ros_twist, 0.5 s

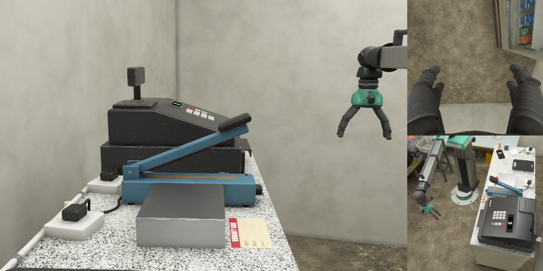R 910 299 99, 0 0 -100, 0 100 0, 126, tips 18 -73 147, 18 73 147, -18 73 147, -18 -73 147. Camera -371 545 333, 95 22 -20, 23 -97 1

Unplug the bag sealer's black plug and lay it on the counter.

twist: {linear: {x: -0.193, y: 0.050, z: 0.000}, angular: {x: 0.00, y: 0.00, z: 0.00}}
gripper: {position: 0.092}
thumb: {thumb_x: 0.000, thumb_y: 0.025, thumb_z: 0.000}
index: {index_x: 0.000, index_y: -0.035, index_z: 0.000}
middle: {middle_x: 0.000, middle_y: -0.035, middle_z: 0.000}
ring: {ring_x: 0.000, ring_y: 0.035, ring_z: 0.000}
